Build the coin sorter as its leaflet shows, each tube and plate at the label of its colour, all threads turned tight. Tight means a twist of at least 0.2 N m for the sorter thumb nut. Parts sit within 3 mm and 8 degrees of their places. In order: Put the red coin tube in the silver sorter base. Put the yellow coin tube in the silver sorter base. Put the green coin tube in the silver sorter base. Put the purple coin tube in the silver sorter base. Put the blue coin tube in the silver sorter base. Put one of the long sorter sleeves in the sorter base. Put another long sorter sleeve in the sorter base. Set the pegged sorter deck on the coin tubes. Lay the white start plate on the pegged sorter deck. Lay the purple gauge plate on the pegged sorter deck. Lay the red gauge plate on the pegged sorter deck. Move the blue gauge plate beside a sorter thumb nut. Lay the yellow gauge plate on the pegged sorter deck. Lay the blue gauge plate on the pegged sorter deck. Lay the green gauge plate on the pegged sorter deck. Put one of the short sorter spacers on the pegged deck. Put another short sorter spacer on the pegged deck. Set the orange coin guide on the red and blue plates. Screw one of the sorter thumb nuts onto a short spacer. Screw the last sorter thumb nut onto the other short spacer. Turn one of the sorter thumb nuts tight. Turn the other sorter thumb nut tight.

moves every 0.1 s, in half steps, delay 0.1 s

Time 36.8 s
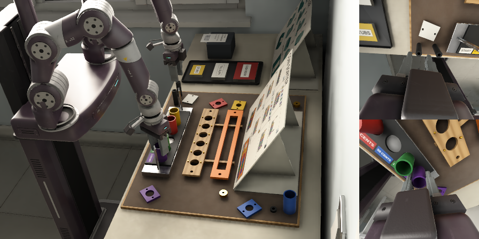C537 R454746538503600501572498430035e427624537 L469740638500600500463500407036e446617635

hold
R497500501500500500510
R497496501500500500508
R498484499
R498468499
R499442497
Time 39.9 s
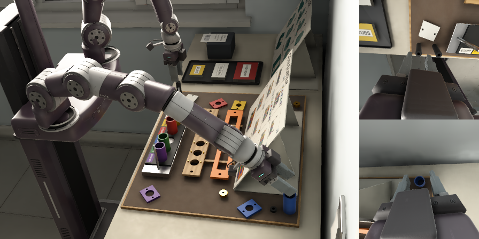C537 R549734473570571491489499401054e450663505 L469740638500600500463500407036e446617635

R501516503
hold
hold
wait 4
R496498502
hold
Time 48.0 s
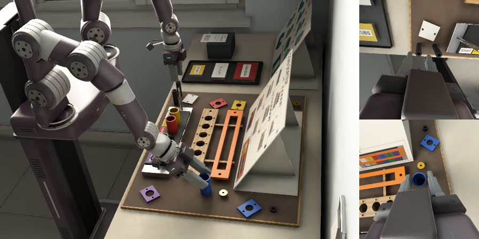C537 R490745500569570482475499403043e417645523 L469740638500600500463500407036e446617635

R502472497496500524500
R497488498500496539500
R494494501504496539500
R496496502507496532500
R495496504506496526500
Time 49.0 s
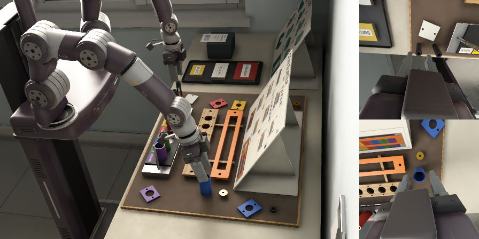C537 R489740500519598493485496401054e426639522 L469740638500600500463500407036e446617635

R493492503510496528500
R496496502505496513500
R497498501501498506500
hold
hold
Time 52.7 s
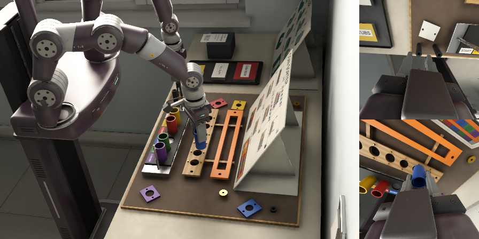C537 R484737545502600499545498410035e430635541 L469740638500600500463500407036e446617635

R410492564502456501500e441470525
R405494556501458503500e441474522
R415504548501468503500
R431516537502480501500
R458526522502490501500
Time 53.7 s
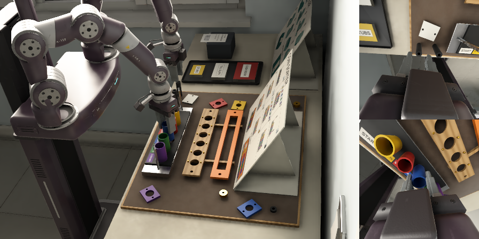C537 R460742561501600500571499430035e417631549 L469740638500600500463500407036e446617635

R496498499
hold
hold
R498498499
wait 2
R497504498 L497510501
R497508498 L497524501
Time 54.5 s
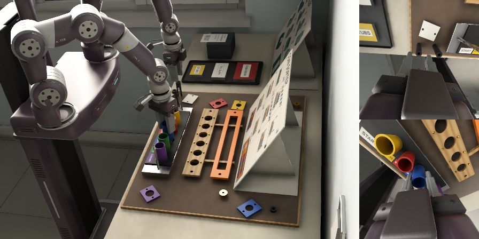C537 R460742561501600500571499430035e417631549 L469740638500600500463500407036e446617635

R497512498498500499500 L497536501
R498512499 L500544500
R498512499500500500500 L498538499
R498510499 L498524499
L498510499
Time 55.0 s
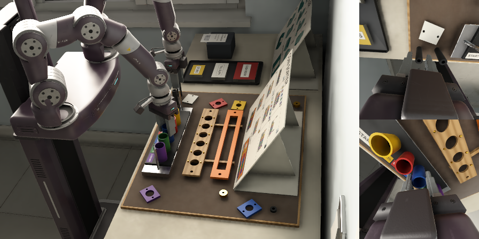C537 R460745561501600499571499430035e418633549 L469749638500600500463500407036e453624636

hold
hold
L498498499500500500478
hold
hold
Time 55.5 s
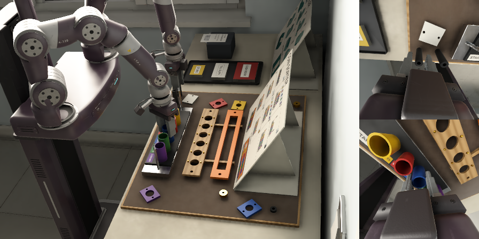C537 R460746561501600499571499430035e419633549 L469751638500600500463500407021e454626636

hold
hold
L497498501501500498494
hold
hold
L498498499
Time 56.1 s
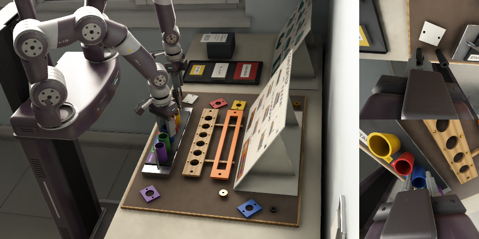C537 R460746561501600500571499430035e419633549 L469751638500600501463501407018e454626636

R498500499500500500510
R497500501500500500508
R497496501 L498496499
R497482501 L498486499
R498466499 L498470499
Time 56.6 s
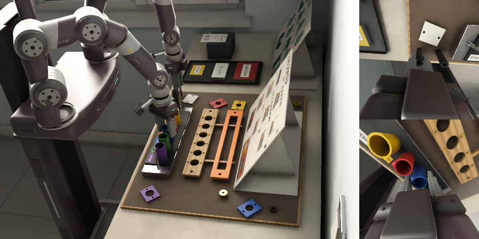C537 R460746561501600499571499430043e419633549 L469751638500600501463501407018e454625636

R496440495 L497442498
R495420487 L496420495
R487426462 L499412477
R477446435 L501414457499502502500
R471466412 L502428433499506502500
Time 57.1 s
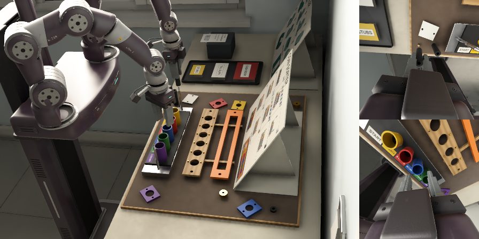C537 R459731557502600499571499430043e411624545 L469735637501600501463501407018e443613633

R467478400 L503444415499512502500
R466484394 L503452407499514502500
R466486394 L505456409497514501500
R465486396 L504464420497512501500
R465486396 L501472435497508501500
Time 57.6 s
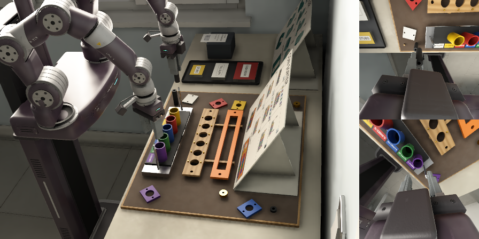C537 R451724532501600500571499430043e402617536 L470720616500600501454501411018e432605623

R465486396 L500490458497504501500
R465486396 L500506478
R467488400 L500508493
R470488406
R476490430
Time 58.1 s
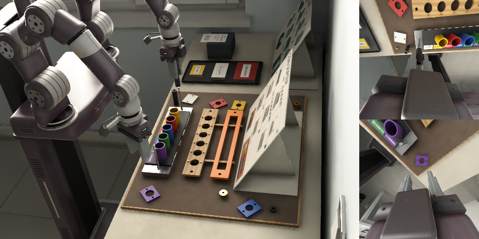C537 R442721504501600500571499430043e399614527 L471718606500600500451500413018e431605619

R483494454
R492496477
hold
hold
hold
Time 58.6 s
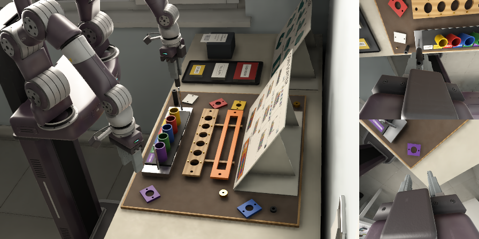C537 R438720493501600499571499430043e398614523 L471718606500600500451500413018e431605619

hold
hold
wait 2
L499504502
L499510502501500498500
L499512502
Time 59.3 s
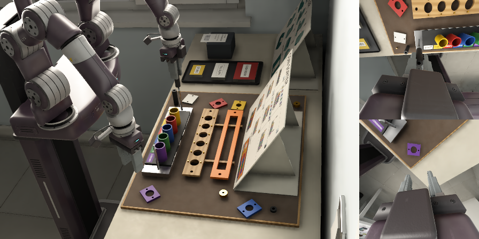C537 R438720493501600499571499430043e398614523 L471718606500600500451500413018e432605619

L499514502
L499518502
L499526502
L499542502
L499554502
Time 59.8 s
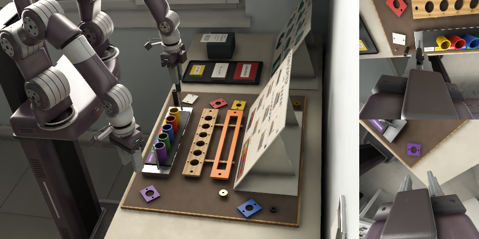C537 R438720493501600499571499430043e398614523 L471724606501600500451501413018e435607618

L497564501
L497564501
L497560501
L497554501
L497540501
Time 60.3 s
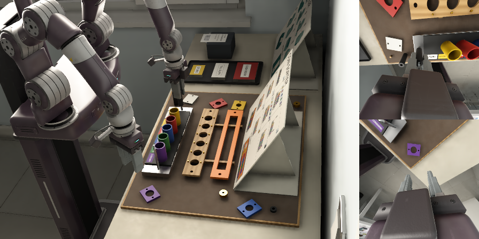C537 R438720493501600499571499430043e398614523 L471741606500600500451501413018e447618614

L497522501
L497508501
hold
hold
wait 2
L497498501500500500510
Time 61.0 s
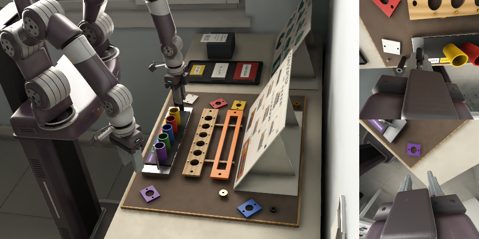C537 R438720493501600499571499430043e398614523 L471746606501600500451501413018e451622613

L497496501500500500508
L499488502
L499474502
L492458504
L481448506
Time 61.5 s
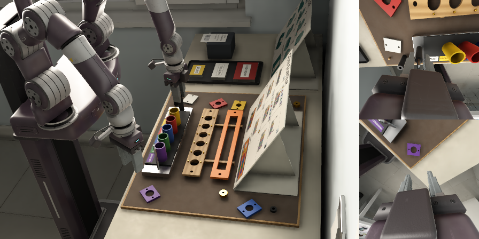C537 R438720493500600499571499430043e398614523 L470741606501600500451501413026e447618614

L460460516500502500500
L445480527500504500511
L456498540500508500500
L476508549499512502500
L505514557501514503500
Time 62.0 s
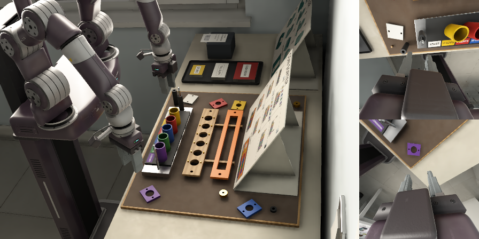C537 R438720493501600499571499430043e399614523 L461736613501600500447501415037e440612618

L523516558502514501500
L525516541502510501500
L516512523
L505506511
hold
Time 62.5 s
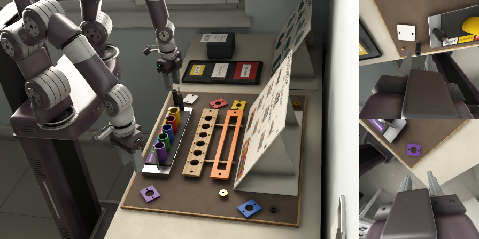C537 R438720493501600499571499430043e398614523 L465740623500600500440500420037e445616625

hold
hold
hold
hold
hold
L499510502
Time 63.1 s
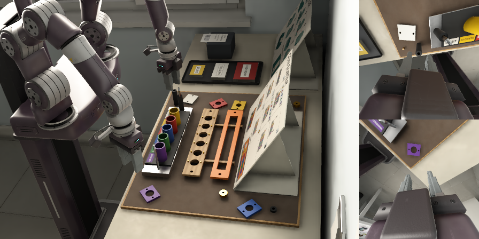C537 R438720493501600499571499430043e398614523 L465740624500600500440500420037e446616625

L499522502
L499536502
L500544500
L500538500
L499524502
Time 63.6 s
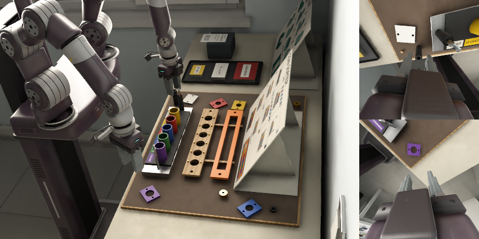C537 R438720493501600499571499430043e398614523 L465747624500600500440500420037e451622625

L497512501
hold
hold
hold
L499498502498500499477
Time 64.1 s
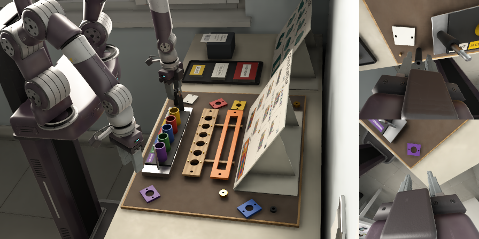C537 R438720493501600499571499430043e398614523 L465751624500600500440500420037e453625625

Re500498500 Le493500503
hold
L498498499500500500500
L498496499
L500484500500500500495
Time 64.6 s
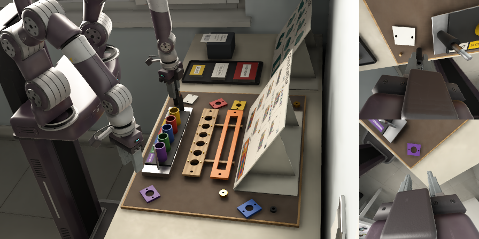C537 R438720493501600499571499430043e399613523 L465751624500600500440500420017e452625625

L498468499
L497450498
L494440491
L486446468
L477460442500502500500
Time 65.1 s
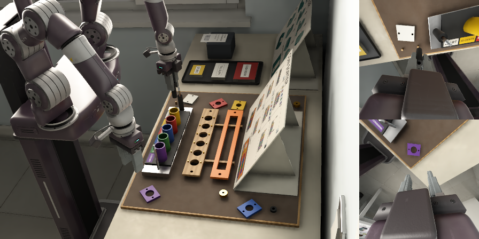C537 R438720493501600499571499430043e399613523 L465740622501600500441501420017e445617625

L468464420500510500500
L462462408499516502500
L458462403499520502500
L459464401499524502500
L463464399498526503500
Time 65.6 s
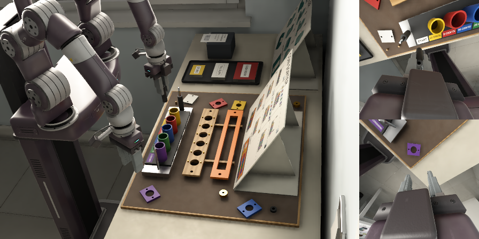C537 R438720493501600499571499430043e399613523 L456730600501600502431502427017e432609614

L467466397496526502500
L472468396496526502500
L478472395498526503500
L485476392499526502500
L491478389497526501500
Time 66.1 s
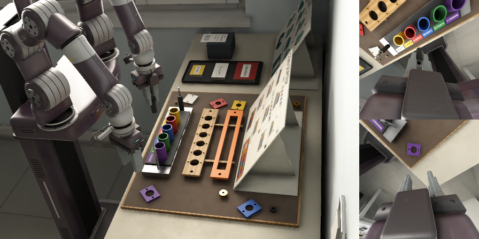C537 R438720493501600499571499430043e399613523 L448721572500600501416501446017e424607604

L497482388497524501500
L501484389497524501500
L506486390497526501500
L507488391497524501500
L506490400497518501500
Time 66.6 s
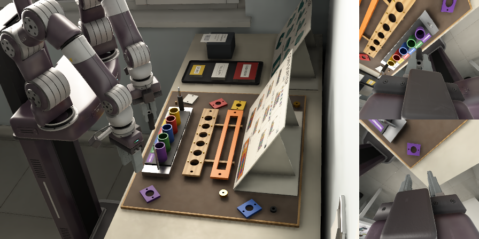C537 R438720493501600499571499430043e399613523 L449717543500600501406500466017e425612590

L506492414497512501500
L503502443
L499512473498504499500
L498512492
hold
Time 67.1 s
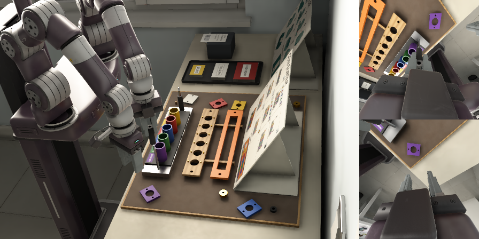C537 R438720493501600499571499430043e399613523 L450717527500600500403500474017e426620579

hold
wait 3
L499498504
hold
L499498504
hold
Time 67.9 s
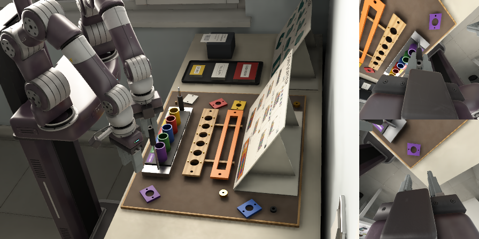C537 R438720493501600499571499430043e399613523 L450718527500600500403500474017e427620578

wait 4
L498504503
L497508505
L497512505
L499512504
L501518503
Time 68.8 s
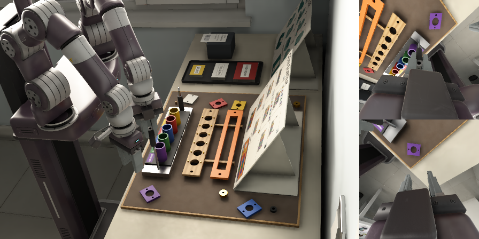C537 R438720493501600499571499430043e399613523 L450719527500600500403500474017e427621578

L499526502
L499540502498500499500
L498554503
L498564503
L499564502
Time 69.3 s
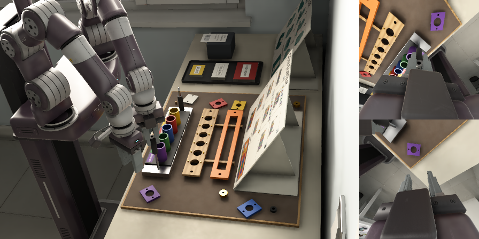C537 R438720493501600499571499430043e399613523 L450729528500600500403500474017e428626575

L498560503
L498554503
L499538502
L499522502
L498508503
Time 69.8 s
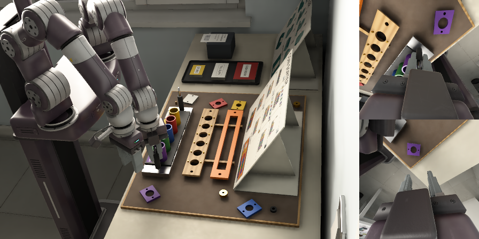C537 R438720493501600499571499430043e399613523 L450744527500600500403500474017e431635570

L498502503
hold
hold
hold
L498498503500500500510
L498496503500500500509
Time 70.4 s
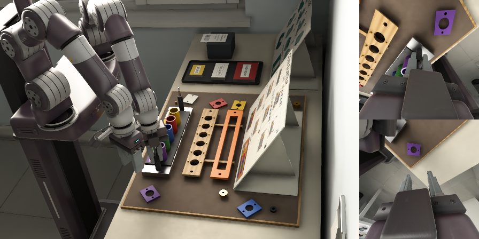C537 R438720493501600499571499430043e399613523 L450746527501600499403500474020e431636569

L499484502
L501466503
L499440504
R501498506 L498420513
R511500512 L495426538
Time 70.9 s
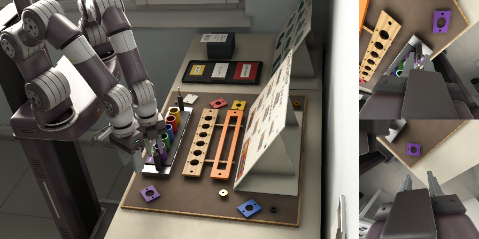C537 R438720493501600499571499430043e399613523 L450737528501600499403500474026e430631572

R526502523500498500500e524496497 L495444567e495468528
R549508541500492500500e544494496 L493464590e490448561
R569512558500488500533e531498497 L492478604e490448564
R583516567500482500500 L491486611
R585518571500478500500 L491486611
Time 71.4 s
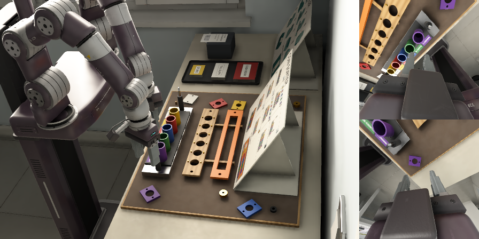C537 R451722503500600499576499434070e406614524 L448726548501600498404500474026e426616586

R583520574501478498500 L490486610
R576524580502478497500 L490486610
R570528585502478497500 L490486610
R565532589501478498500 L490486610
R556538592499478497500 L489488607503500502500
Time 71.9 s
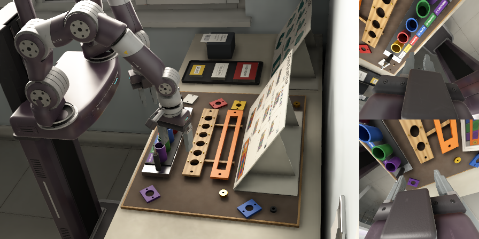C537 R471729523500600499587500451076e422621530 L446722577501600498404500474026e423607604

R549540595499476497500 L492488596
R542544594502476497500 L492490572
R537546594502478497500 L493494546
R535544590501482498500 L497498522
R532540583501486498500 L499498509
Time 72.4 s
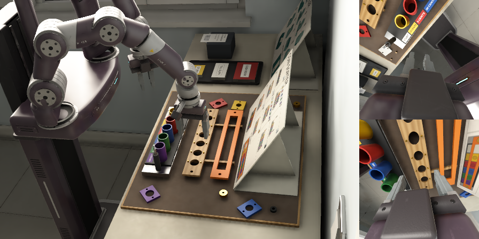C537 R484741548500600499595499470076e434633542 L444720596500600499404500474026e418602617

R524534560503490499500
R515522535
R504510515
R499502504
Re506488502 Le507496493
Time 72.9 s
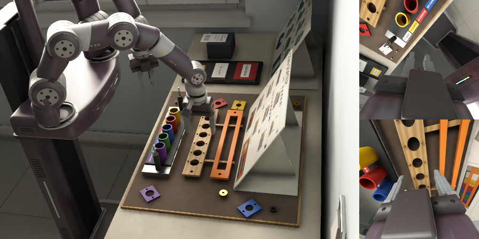C537 R488748560500600499597500475076e440641550 L445720597500600500403500474026e418602618

hold
hold
hold
hold
hold
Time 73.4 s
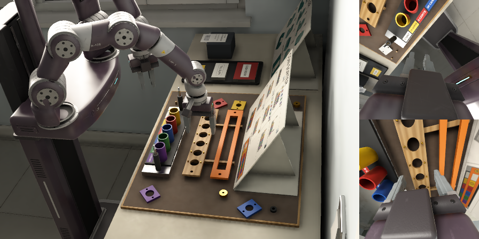C537 R489748560501600500597499475076e441641550 L445720596500600500404500474026e418602617

hold
hold
R496510499
R496522499
R496536499
R497542501
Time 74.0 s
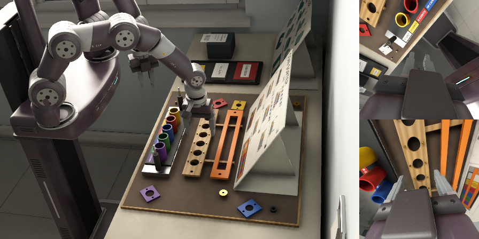C537 R488750560500600500597500475076e441642550 L445720596500600500404500474026e418602617

R497538501
R497526501
hold
hold
R500498500
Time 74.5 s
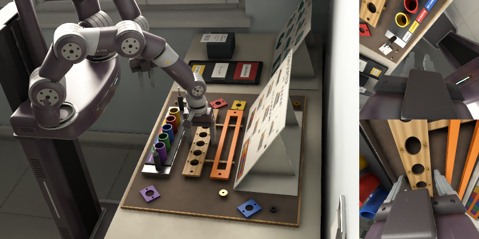C537 R488758560500600500597500475076e444648551 L445720596500600500404500474026e418602617

R500498500498500499474
hold
hold
hold
R497496501
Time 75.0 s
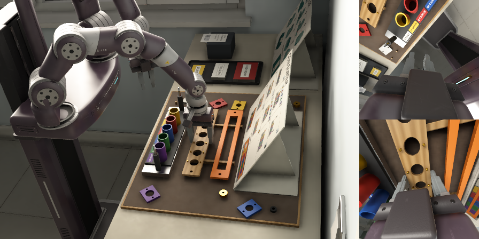C537 R488758560501600499597499475058e443648551 L445720596500600500404500474026e418602617

R498482499
R498464499501500498490
R497434501
R492408502
R477396506
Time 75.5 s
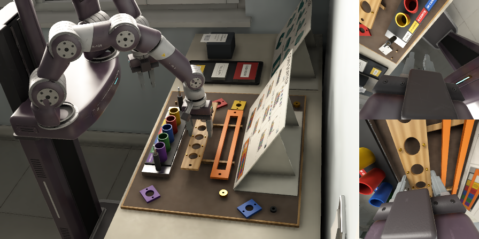C537 R488748560502600500597498475058e441642551 L445720596500600500404500474026e418602617

R455402513501500503500
R427424518
R409448522
R406466523
R416478520
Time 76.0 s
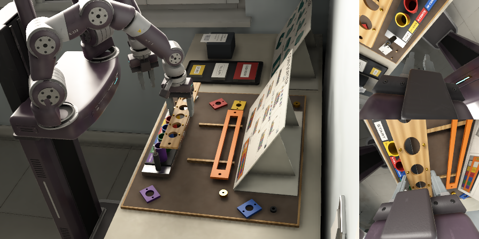C537 R472729564502600500597498475058e426623550 L445720596500600500404500474026e419602617

R442496513
R468510507
R486510503
hold
hold
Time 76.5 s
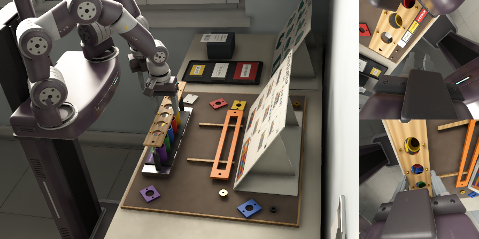C537 R461729567501600500597499475058e418619551 L445720596500600500403500474026e418602617

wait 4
R498504499498500499500
R498510499
R498512499
R498514499
R498516499
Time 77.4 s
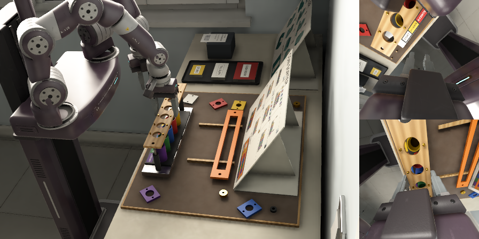C537 R461731566501600499597499475058e419620552 L445720596500600500404500474026e418602617

R498518499
R498526499
R497534501
R497530501
R498518499
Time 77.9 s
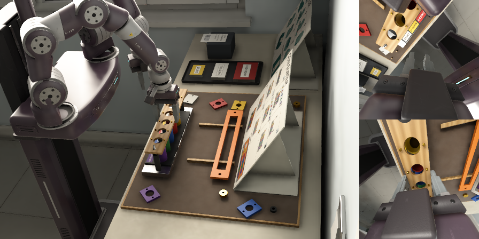C537 R461737566501600499597499475058e422624553 L445720597500600500404500474026e418602617

hold
R498500499
hold
hold
hold
R498500499500500500510
